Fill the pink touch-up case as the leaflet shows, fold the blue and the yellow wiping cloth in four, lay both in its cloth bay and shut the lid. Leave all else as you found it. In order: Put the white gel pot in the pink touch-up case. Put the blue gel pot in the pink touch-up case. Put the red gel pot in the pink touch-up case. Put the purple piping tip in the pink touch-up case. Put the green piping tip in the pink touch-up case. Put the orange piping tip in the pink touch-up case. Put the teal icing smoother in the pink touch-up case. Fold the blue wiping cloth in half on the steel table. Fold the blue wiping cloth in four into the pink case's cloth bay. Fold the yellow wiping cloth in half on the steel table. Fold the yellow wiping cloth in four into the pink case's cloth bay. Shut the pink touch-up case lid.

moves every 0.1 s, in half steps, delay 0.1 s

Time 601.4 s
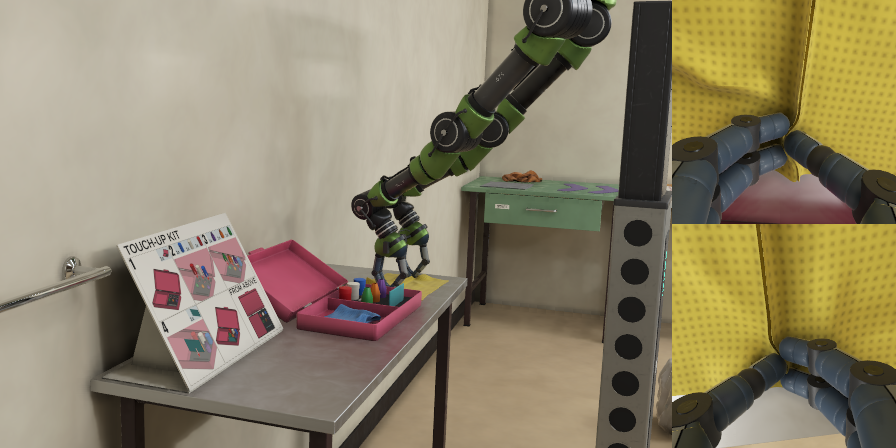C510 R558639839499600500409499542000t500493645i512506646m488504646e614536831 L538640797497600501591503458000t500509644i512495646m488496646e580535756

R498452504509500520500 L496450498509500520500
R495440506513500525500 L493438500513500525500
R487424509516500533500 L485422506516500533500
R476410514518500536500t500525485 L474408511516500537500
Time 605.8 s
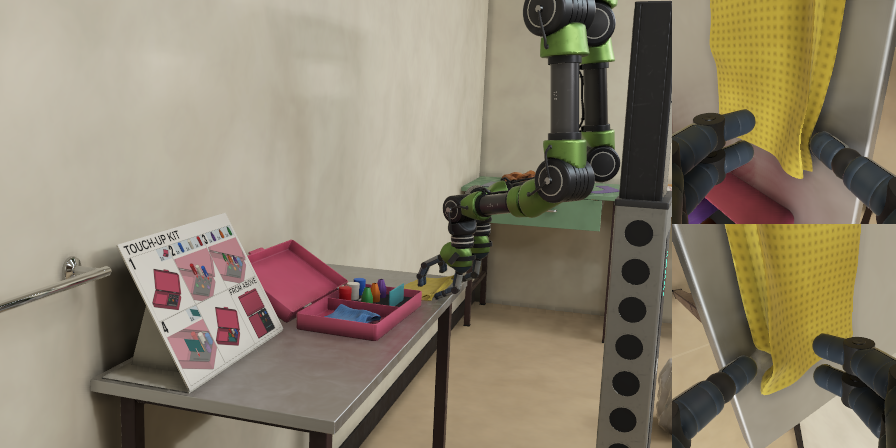C510 R586637827449583524425444535037t500473645i512527647m488527647e683553819 L566637784447581525574558466037t500527645i512473647m488473647e630553709

R519480496 L514482488
R537462494498502501500 L523464477500498500500t500505501
R536452485491518501500t500496501 L526454482500484493500t500502501
R523452477484536501500t500502499 L519452496500464486500t500498500
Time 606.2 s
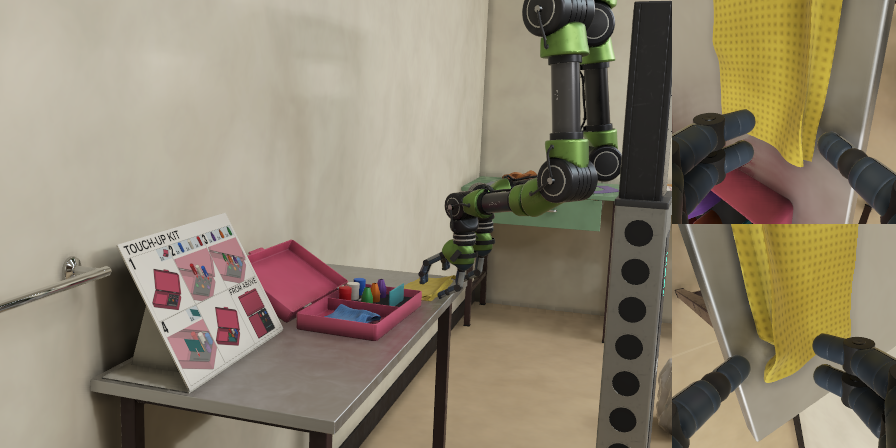C510 R589633826449583524426444537042t500468647i512527647m488527647e687552819 L568633781447582524575558467042t500532646i512473647m488473647e632553706

R510466479484538501500t500504499 L505462521498442477500t500496499
R502482486 L490476541497426468500
L478486556496418463500
L471494564497414461500
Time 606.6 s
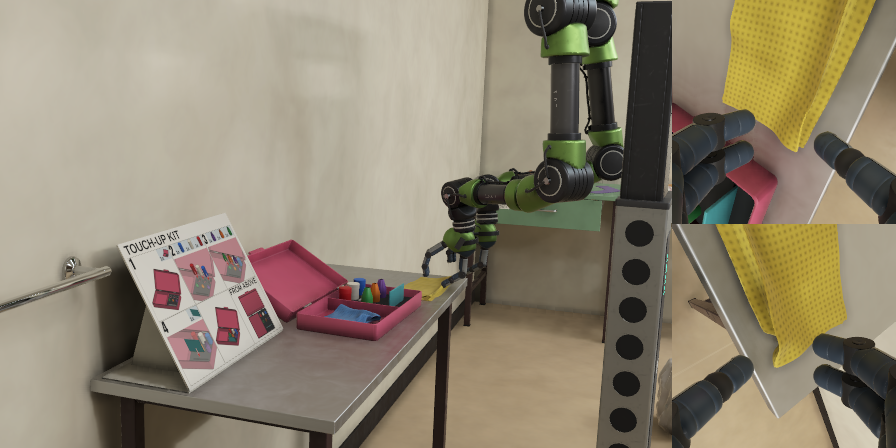C510 R591629823453584526433447552038t500471646i512527647m488527647e689552820 L568628785455589506589546495039t500528645i512473647m488473647e627554714

L471496567497412461500
R500498497498504501500 L471496567497410461500
R490496485490526502500 L472496565497410461500
R476496473476554504500 L471496564497410461500
